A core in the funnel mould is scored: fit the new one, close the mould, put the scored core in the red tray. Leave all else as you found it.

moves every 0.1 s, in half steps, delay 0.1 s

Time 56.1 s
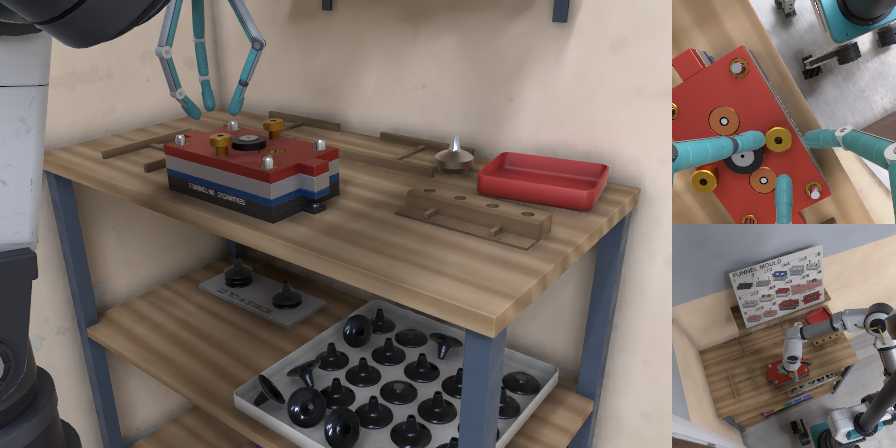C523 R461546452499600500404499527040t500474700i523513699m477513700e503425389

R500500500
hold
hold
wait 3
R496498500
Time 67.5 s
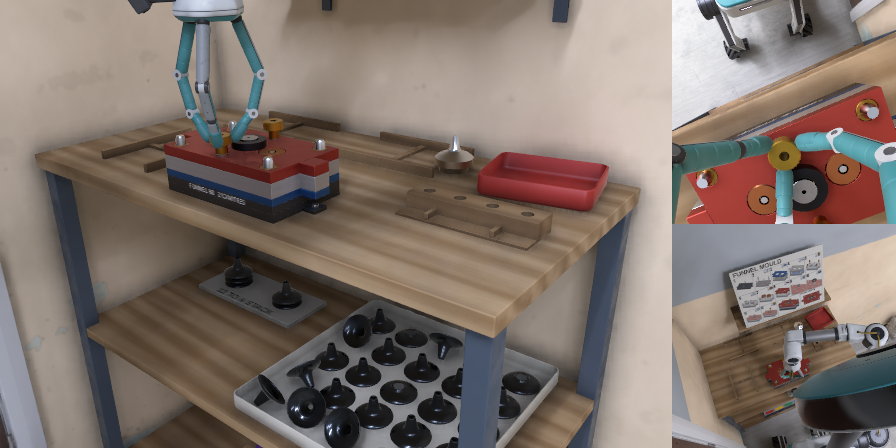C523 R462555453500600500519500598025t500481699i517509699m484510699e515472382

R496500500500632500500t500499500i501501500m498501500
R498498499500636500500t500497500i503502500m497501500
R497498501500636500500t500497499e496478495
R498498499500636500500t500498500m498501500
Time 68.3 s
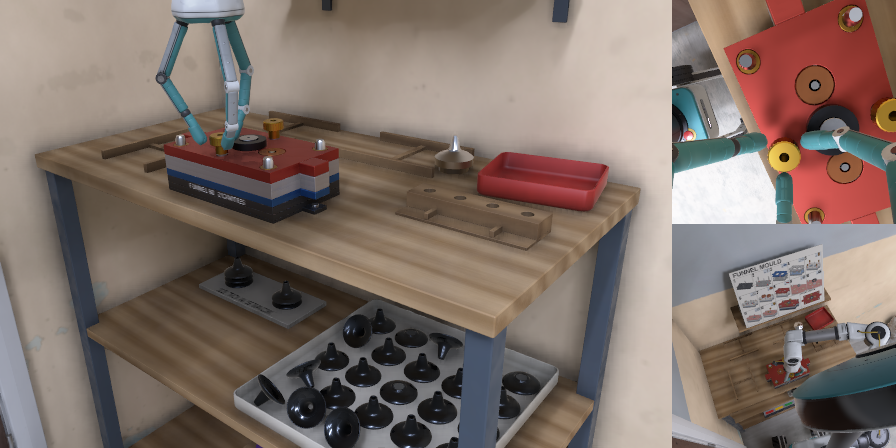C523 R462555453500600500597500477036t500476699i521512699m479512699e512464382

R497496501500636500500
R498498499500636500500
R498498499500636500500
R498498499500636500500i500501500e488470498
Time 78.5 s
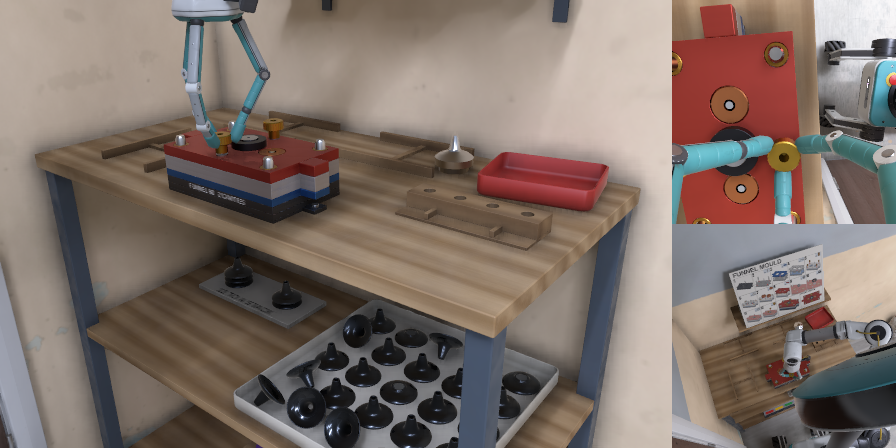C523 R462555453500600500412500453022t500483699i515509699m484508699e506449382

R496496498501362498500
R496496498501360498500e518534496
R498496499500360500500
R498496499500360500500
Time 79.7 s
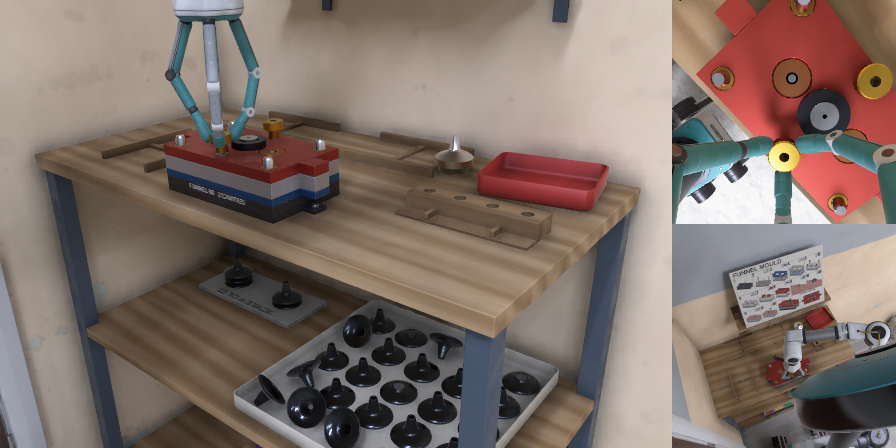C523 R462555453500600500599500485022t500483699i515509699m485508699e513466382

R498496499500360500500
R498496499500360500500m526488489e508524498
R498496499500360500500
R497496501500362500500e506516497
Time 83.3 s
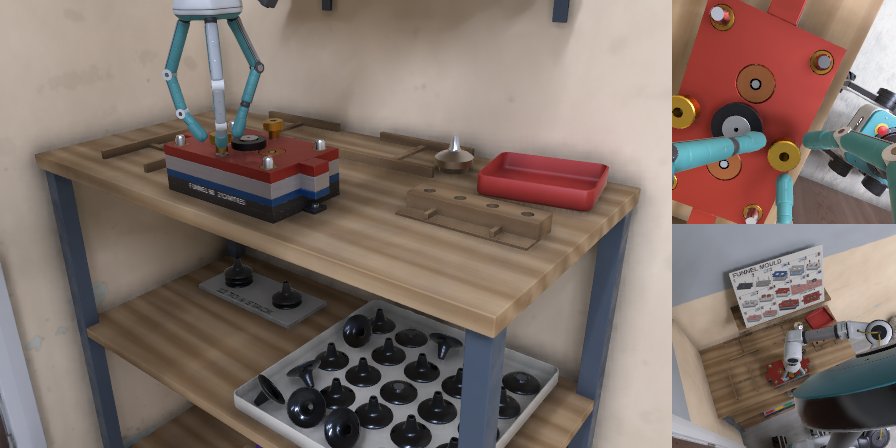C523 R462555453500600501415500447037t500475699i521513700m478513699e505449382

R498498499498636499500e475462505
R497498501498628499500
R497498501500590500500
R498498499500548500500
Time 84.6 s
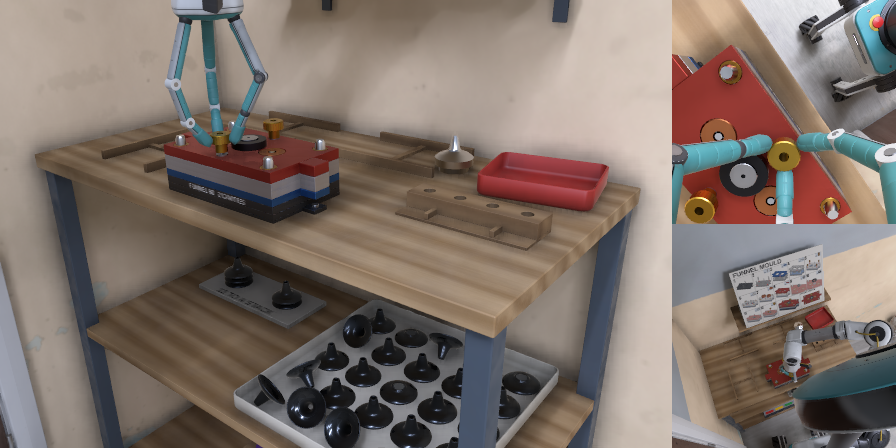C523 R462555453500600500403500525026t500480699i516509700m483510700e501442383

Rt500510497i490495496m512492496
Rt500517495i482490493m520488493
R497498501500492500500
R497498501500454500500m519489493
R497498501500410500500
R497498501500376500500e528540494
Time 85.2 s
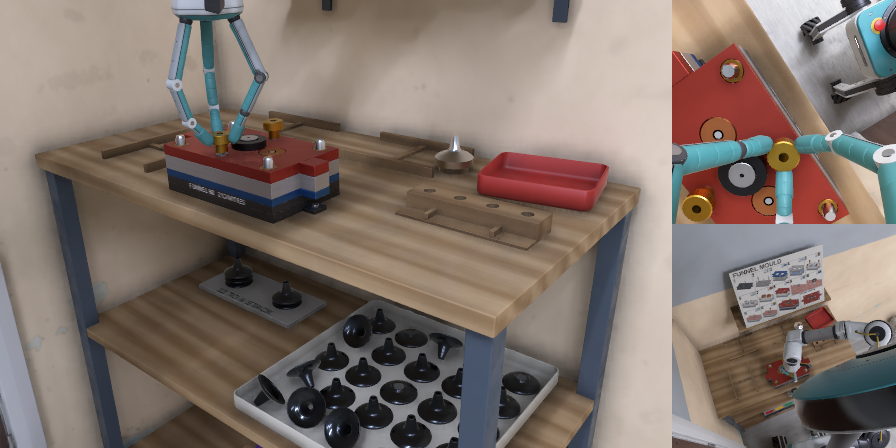C523 R462555453500600500401500511022t500482699i515509699m485509699e502444383

R497498501500364500500t500516495i482489493m520488492
R497498501500362500500t500514496i483490494m519489493
R497498501500362500500
R497498501501360498500t500515495i482490493m520488492e524538493
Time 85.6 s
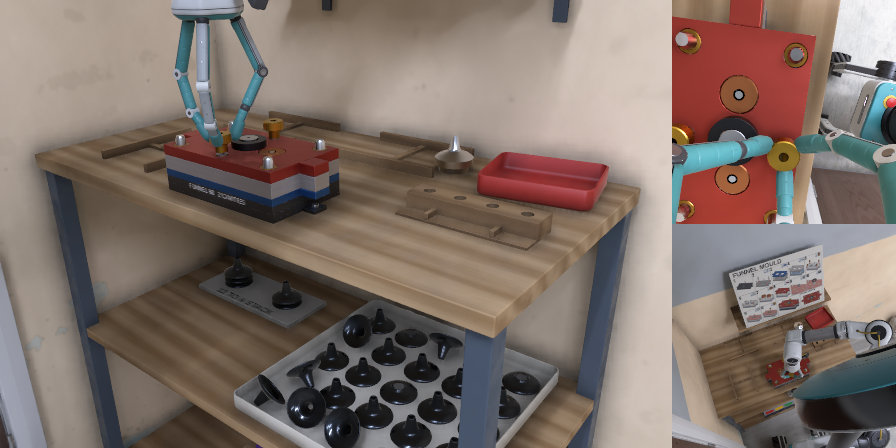C523 R462555453500600500423500436022t500482699i515509699m485509699e507452382

R496498500501360498500
R496498500500360500500t500517494i479488491m522486490
R496498500500362500500t500514496i483490494m519489493e519536494
R496498500500362500500t500515495i482489493m520488492
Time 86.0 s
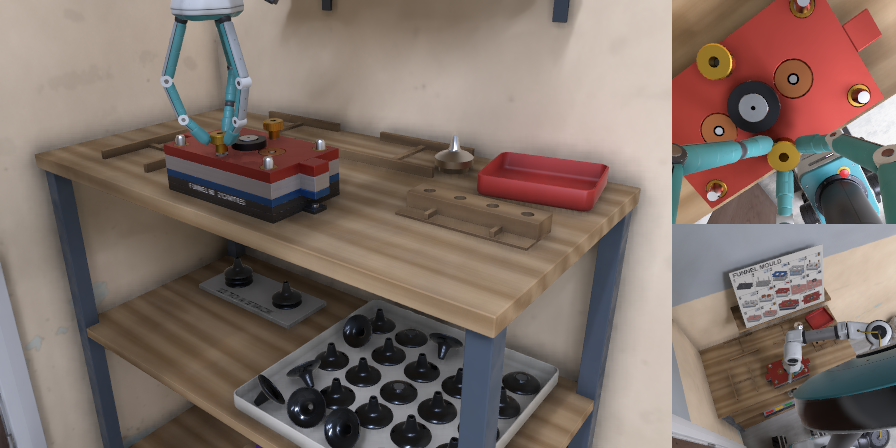C523 R462555453500600500496500400022t500483699i515509699m485509699e510458382

R496498500500360500500t500517494i479488491m522486490e517530493
R496498498500360500500t500515495i481489492m519487492
R498498499500360500500t500517494i479488491m522486490
R496496498500362500500t500519494i476487490m524484489e513528493
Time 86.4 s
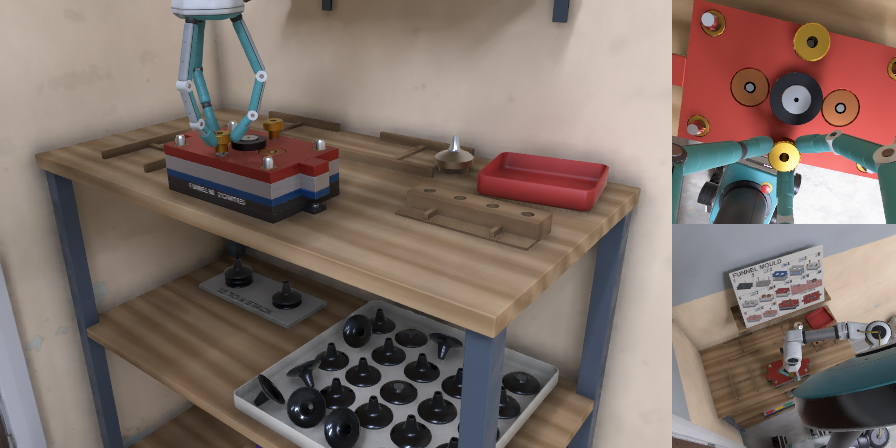C523 R462555453500600500571500430022t500483699i515509699m485510699e512463382

R496498498500362500500t500520493i475486489m526484488
R496498500500362500500t500518494i478488491m523485490
R496498498500360500500t500520493i475486489m526484488e511530497
R498498499500360500500
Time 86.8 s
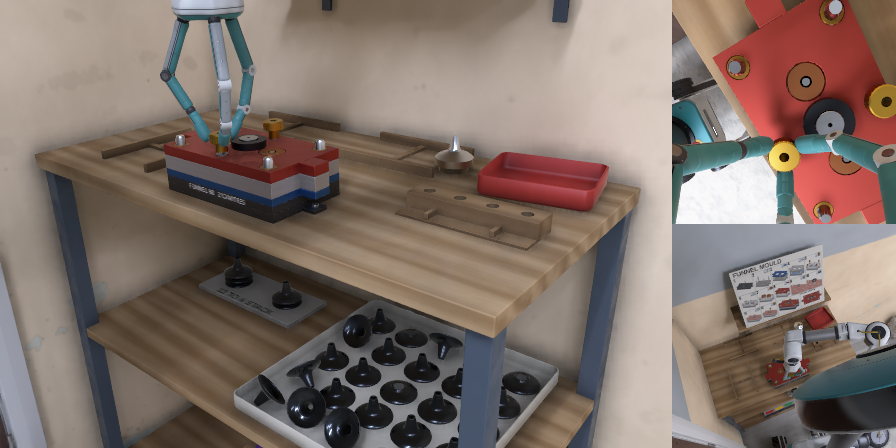C523 R462555453500600500600500505022t500483698i515509699m485510699e513468382

R498498499500360500500e509524496
R498498499500360500500
R497498501500362500500e505518498
R497498501500362500500
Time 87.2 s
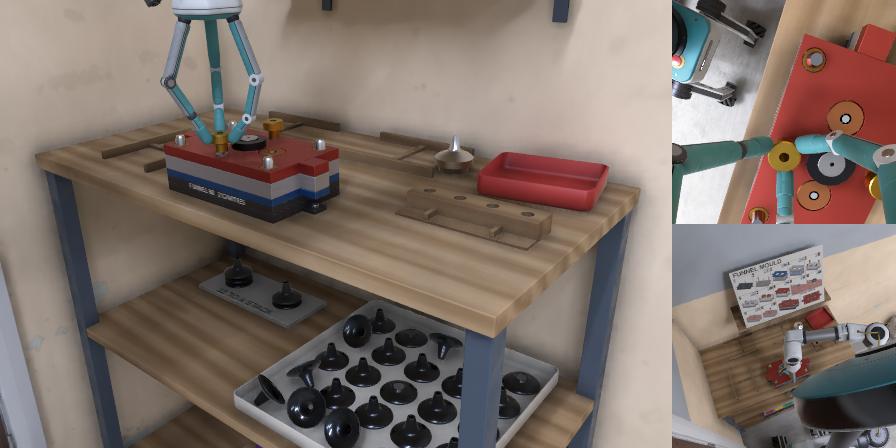C523 R462555453500600500563500578022t500483698i515509699m485510699e515472382

R498496499500368500500t500517495i479488492m522486491
R497498501500406500500t500519494i477487490m525484489
Rt500517495i479488492m522486491
Rt500514496i483490494m518488493
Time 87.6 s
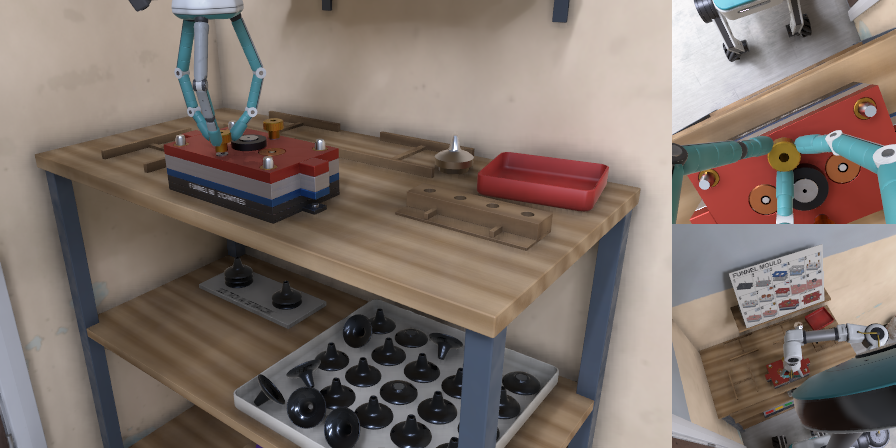C523 R462554453499600500499500600022t500483699i515509699m485510699e515474382

hold
hold
R498498499500510500500t500511497i487493496m514491495
R498498499500528500500t500504499i496498499m505497499
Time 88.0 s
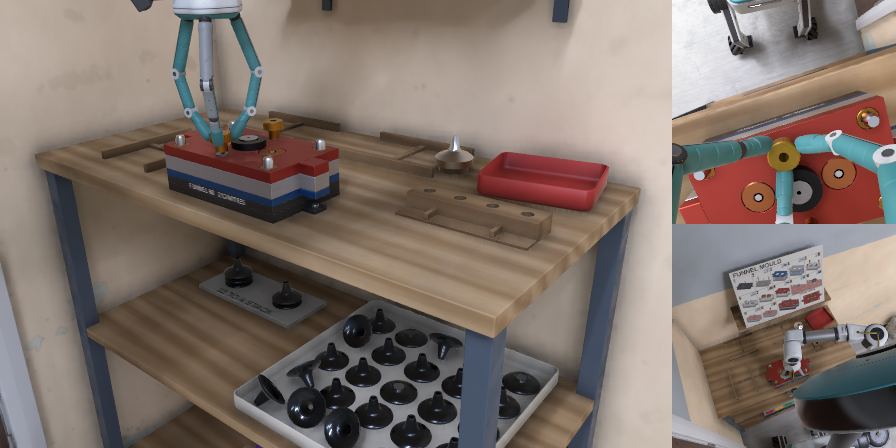C523 R462554453499600500497500600022t500482699i515509699m485510699e515474382

R498498499500566500500t500499500i500501500m499500500e497486496
R497498501500602500500t500499500i500501500m498500500
R496498500498628499500t500498500i501501500m498500500
R496498500500636500500t500498500i501501500m498500500
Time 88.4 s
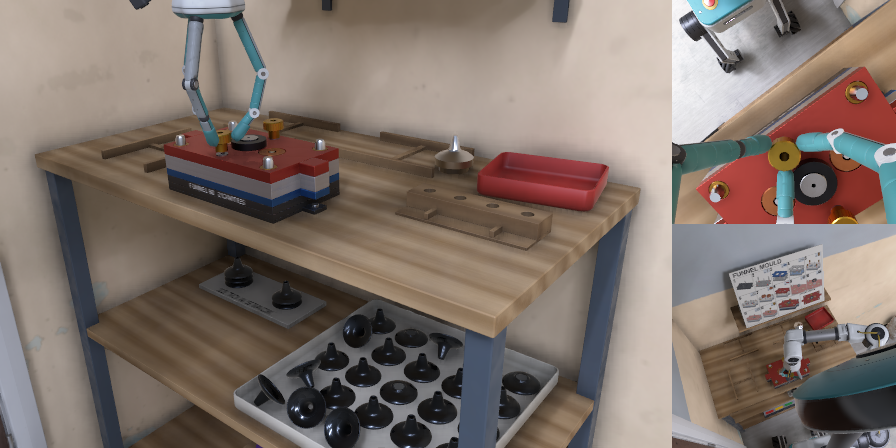C523 R462554453499600500547501588027t500480699i517510700m483511700e515472382

R498498499500638500500t500495500i504503500m495502500e496478495
R498498499500638500500i504503500
R497498501500640500500t500497500
R497498501500640500500
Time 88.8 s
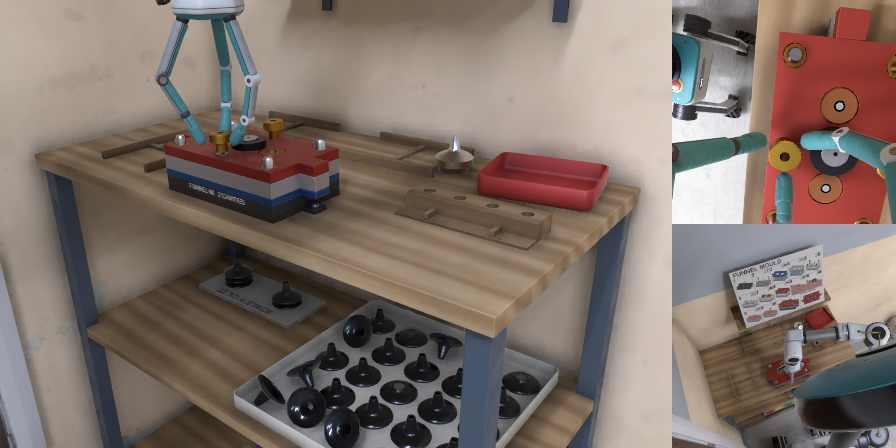C523 R462554453499600500597501525037t500476699i521512700m478513700e514468382

R497498501500640500500t500499500
R498498499500638500500
R498498499498638499500e490468497
R497498501500638500500
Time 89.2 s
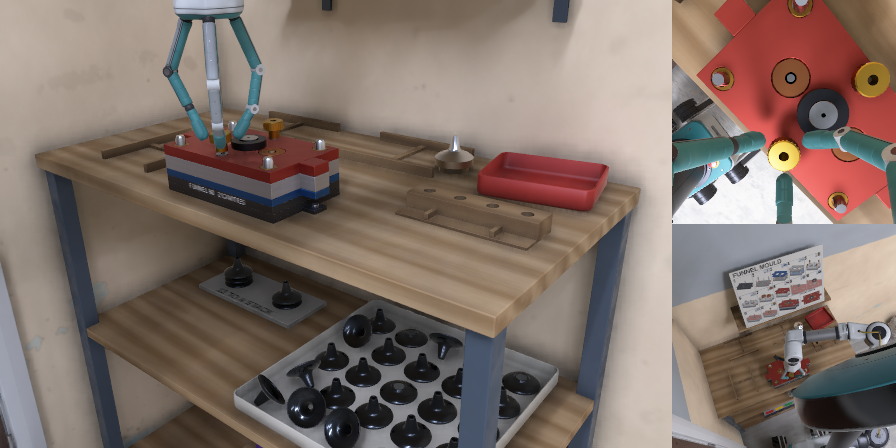C523 R462555453499600500584501445038t500475699i521513700m478513700e513464381

R496498500500640500500
R496498500500640500500e490472497
R497498501500640500500
R497498501498638499500
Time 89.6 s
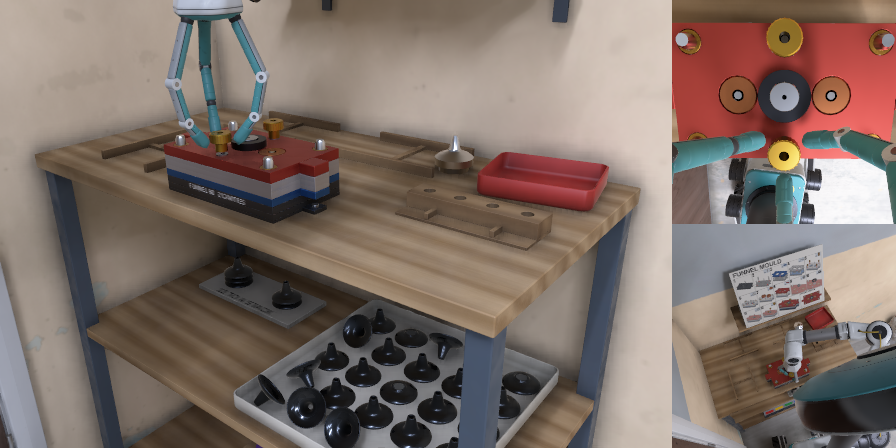C523 R462555453500600501515501401038t500475699i522513700m478513700e510458382

R497498501498638499500e483464502
R497498501500638500500
R497498501500640500500
R496498498500640500500
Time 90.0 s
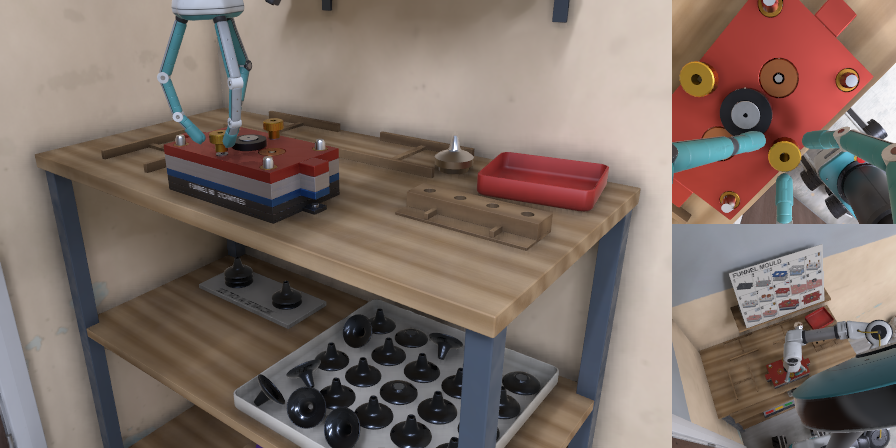C523 R462554453500600500437500422038t500475699i522513700m478513700e507452382

R498498499500638500500e479464500
R497496501500638500500
R497498501500638500500
R496498500500640500500
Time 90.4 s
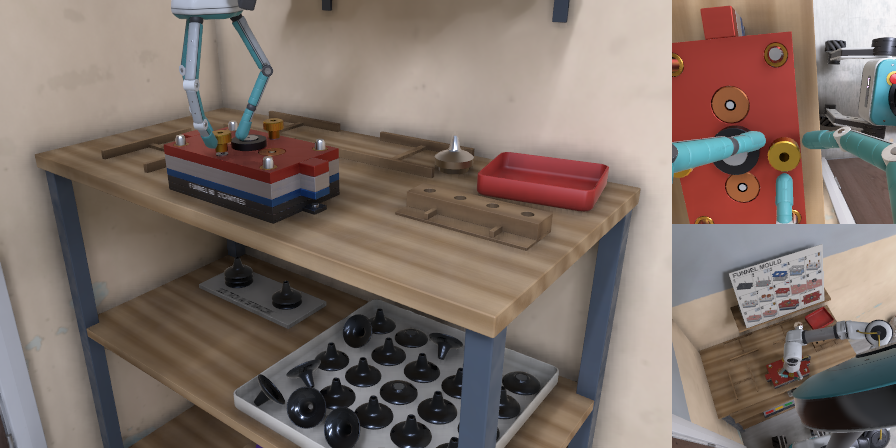C523 R462554453500600500400500494038t500475699i521513700m478513700e503445383

R498498499500640500500e468458505
R498498499500632500500
R498498499500592500500
R498498499500548500500
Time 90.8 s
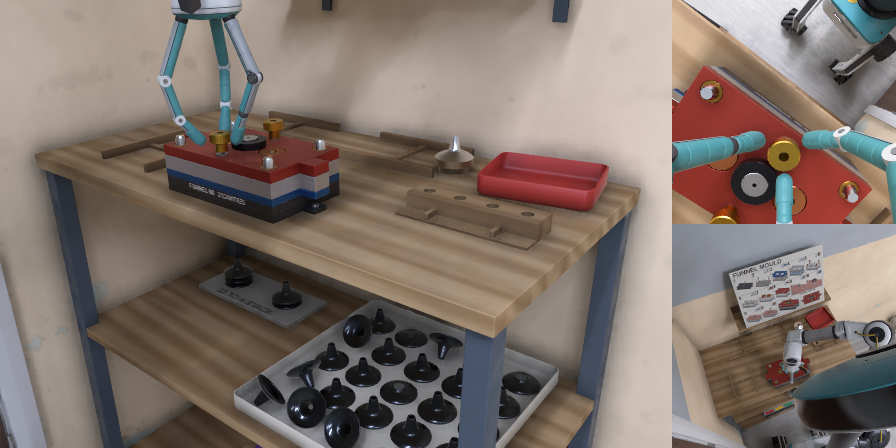C523 R462554453500600500424500565038t500475699i521513700m478513700e497438384

hold
R497498501
hold
Rt500502500i497498500m503498500
Rt500508500i495497500m508495500
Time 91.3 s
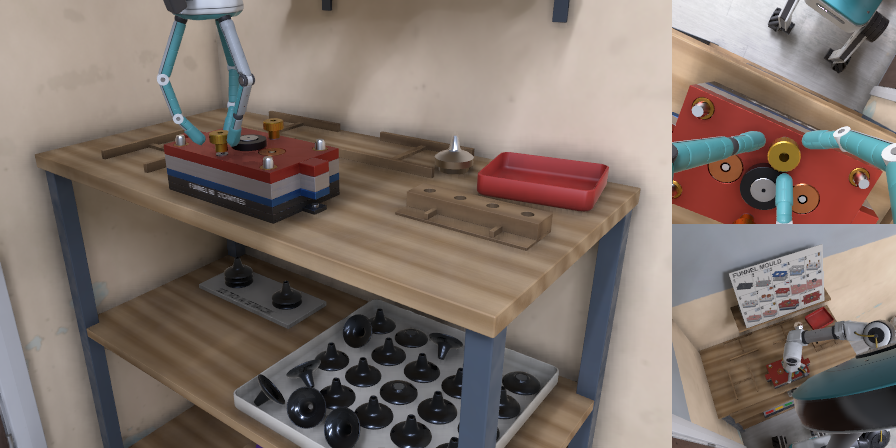C523 R462554453500600500429500570038t500475699i521513700m478513700e497437384

Rt500510500m505497500
Rt500504500i495497500m505497500
Ri499499500m502499500
Rt500507497i490494496m511493496
Rt500516494i481489492m520488491
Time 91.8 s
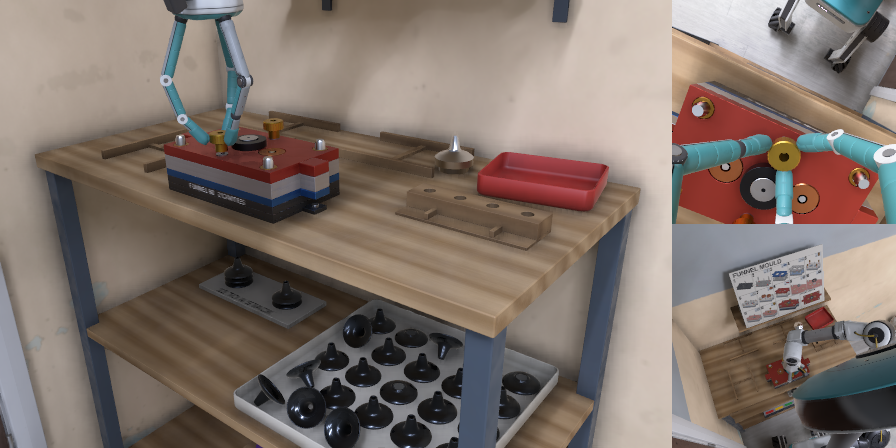C523 R462555453500600500428500570023t500482699i515509699m485509699e497437384

Rt500521492i474485488m527484487
R498498499500492500500t500514496i483490494m518489493
R496496500500456500500
R496496500500414500500i483489493
R497496501500384500500m519490493
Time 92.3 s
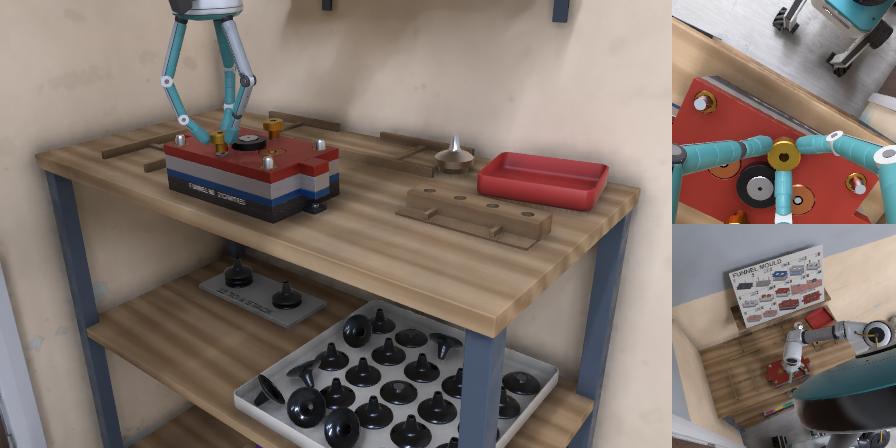C523 R462555453500600500415500553022t500482699i515510699m484508699e499440383

R498496499500372500500
R498496499500370500500i485489494e530544495
R497496501500368500500t500515495i483488493m520489492
R496496500501368498500t500513496i485488494m519490493
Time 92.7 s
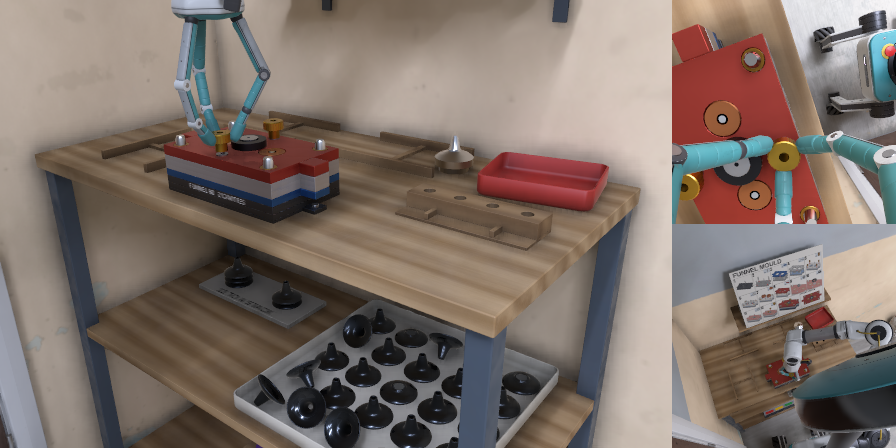C523 R462554453500600500402500478022t500483699i515510699m485508699e504447382

R497496501501368498500
R498496499501368498500e521536495
R498496499500370500500
R498496499500370500500
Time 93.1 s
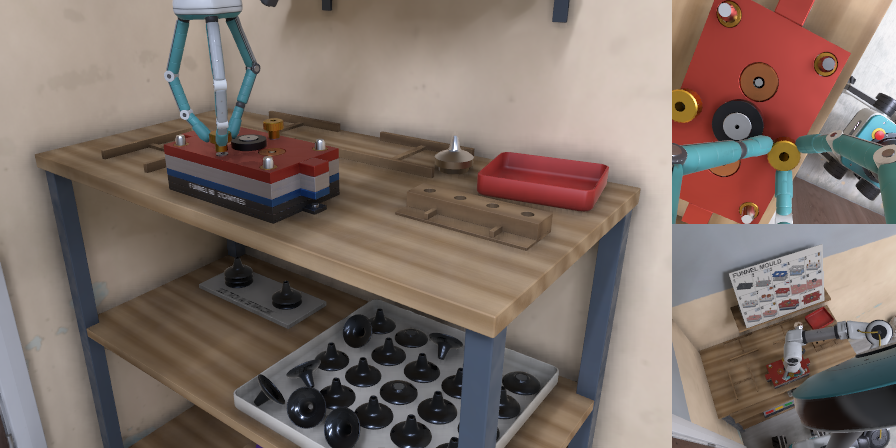C523 R462554453500600500447500415022t500482699i515509699m485509699e508453382

R497496501500368500500e518534496
R497496501501368498500
R497496501501368498500
R497496501500368500500e513528498
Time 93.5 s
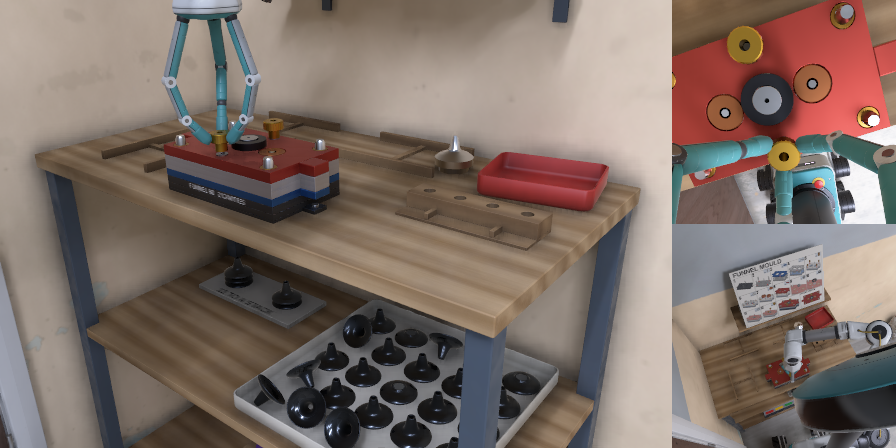C523 R462554453500600500523500403022t500483699i515509699m485509699e511459382

R497496501500368500500
R497496501500368500500
R497496501500370500500i484488493
R497496501500370500500e510526498
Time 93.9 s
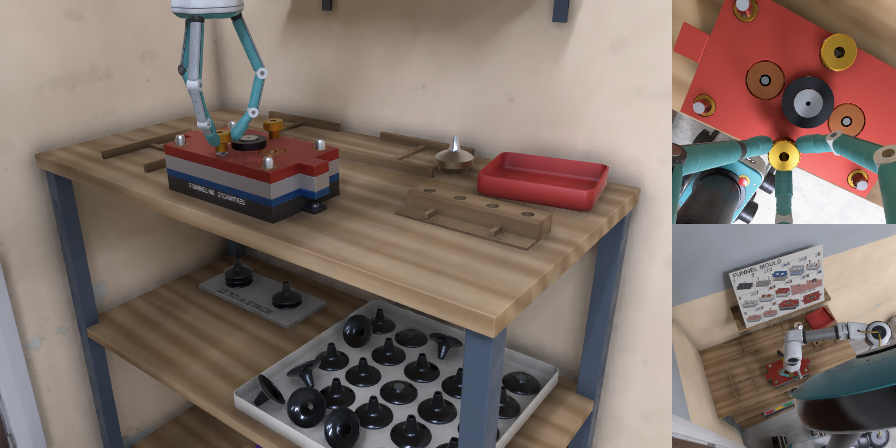C523 R462554453500600500585500448022t500482699i515509699m485509699e512464382

R497496501500368500500
R497496501502368501500
R497496501500368500500e510522494
R496496500500368500500t500515496i483487493m520489492
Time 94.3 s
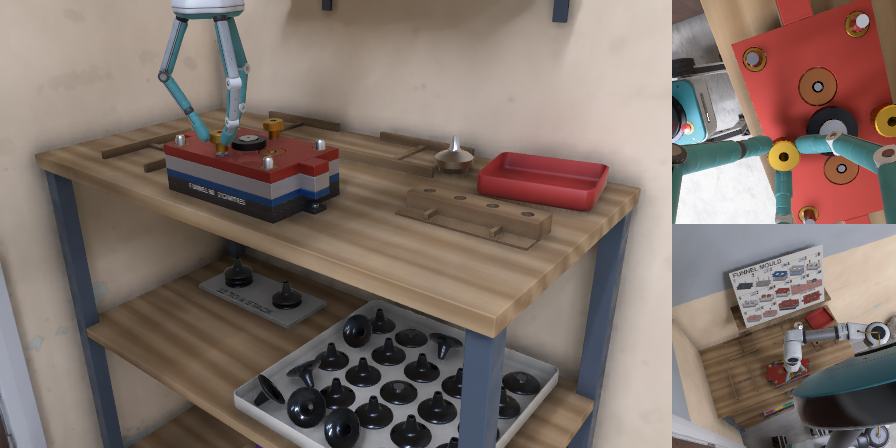C523 R462554453499600500597501524022t500482699i515509699m485508699e514468382

R496496500500368500500t500514496i485488494m519490493
R496496500500368500500t500515495i483487493m520489492
R497496501500368500500e506518497
R496496500500368500500t500517494i481486491m523488490
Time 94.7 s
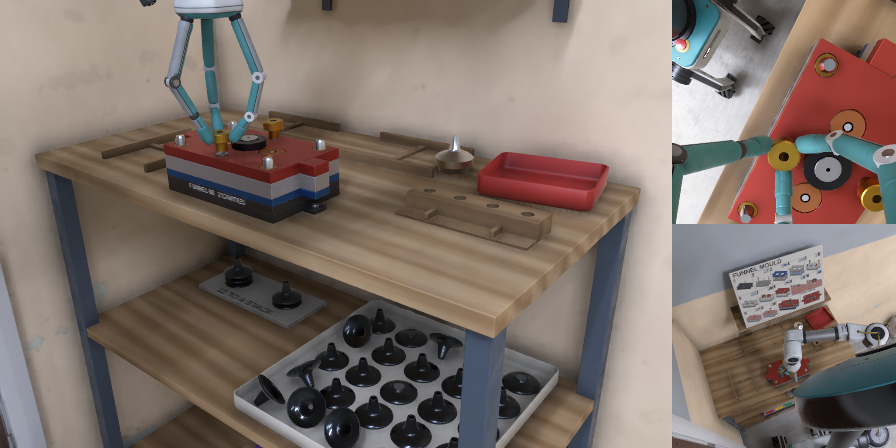C523 R462554453499600500552500586022t500483699i515509699m485509699e515472382

R496496500500376500500t500513496i484488493m518490493
R496498498500412500500t500514495i482488492m519488492
R498498499t500516495i480486491m521487491
Rt500519494i477485490m524485490
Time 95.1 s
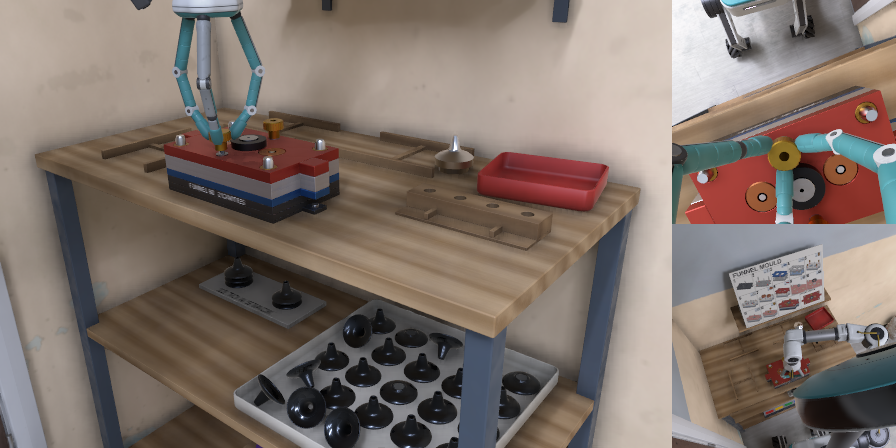C523 R462554453500600500497500600022t500483699i516509699m486509699e515474382

Rt500513496i483489493m517489493
hold
R496496500
R496486500
R498474499500504500500
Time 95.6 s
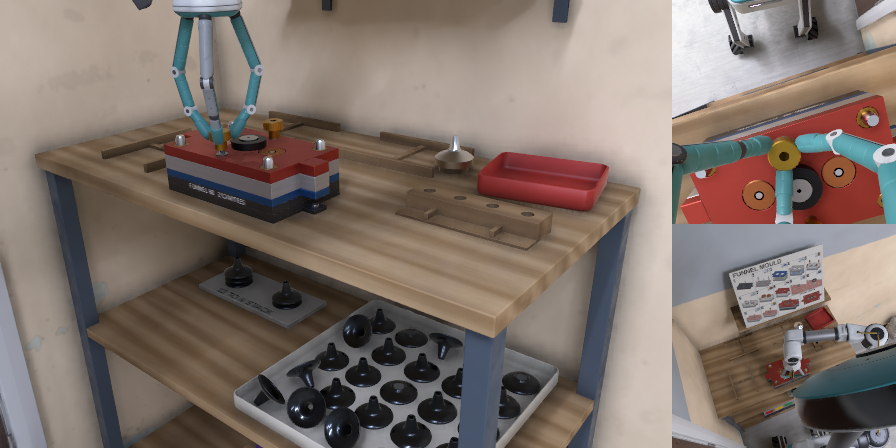C523 R462553453500600500496500600022t500482699i516509699m486509699e515474382

R502462496500524500500
R506456492500548500500e499470481
R522460480500574500500
R541470465500592500500t500515495i482488492m518488492
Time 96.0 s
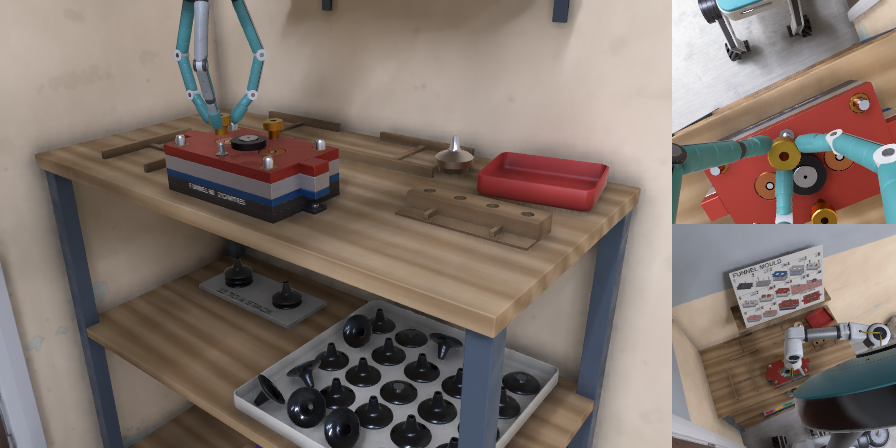C523 R463547451500600500519500598022t500482699i516509699m486509699e515469379

R561484449500608500500t500517495i479487491m520486491
R575494440498618499500t500519494i476485490m523485490e523496406
R582502435498624499500t500520493i475484489m524484489e520498398
R583510433498626499500e517502396
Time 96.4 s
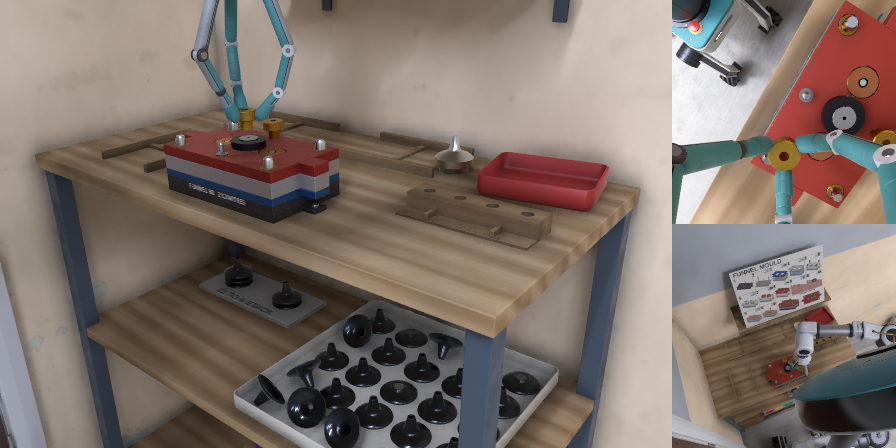C523 R476546442499600500577500564022t500483699i515509699m486508699e518468364

R583516433500626500500e515508395
R580520434500626500500e510512396
R578528435498626499500e507518406
R573536439498626499500e504522416
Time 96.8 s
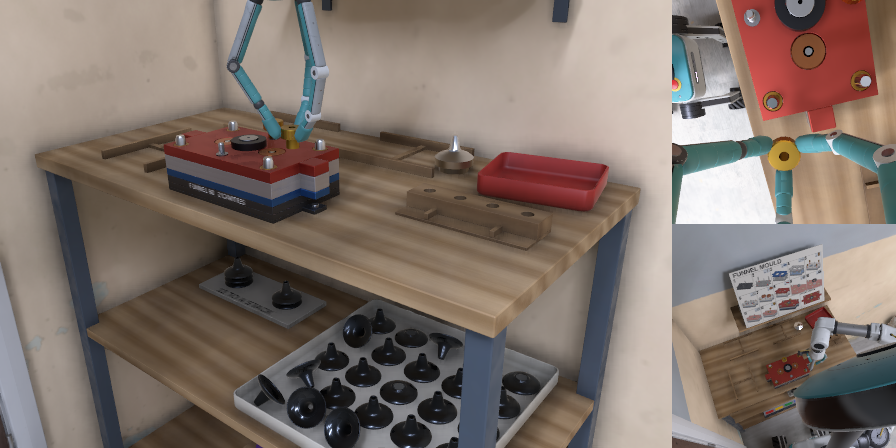C523 R490549430499600500600501493022t500483699i515509699m486508699e520470346

R565554446498626499500e502526428
R558568454499626497500
R541578465499620497500
R528578477499610497500
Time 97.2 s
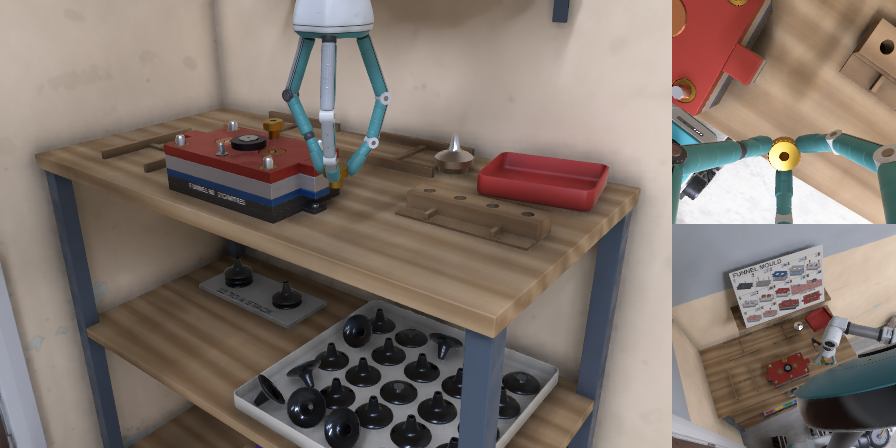C523 R501561421499600500568500427022t500483699i515509699m486508699e520474336

R514564487501586498500
R506548494501562498500
R499532497500534500500
R498522499e501506503
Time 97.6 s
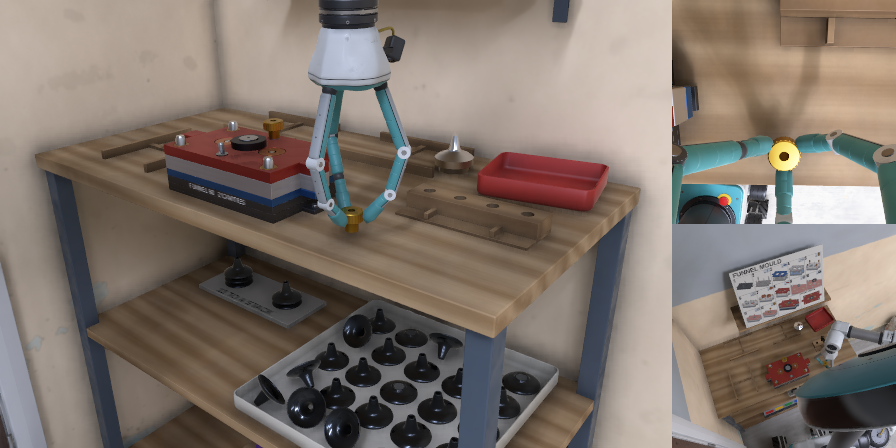C523 R504571420500600500532500405022t500483699i515509699m486508699e521479335

R497512501
hold
R496498500501500498500
hold
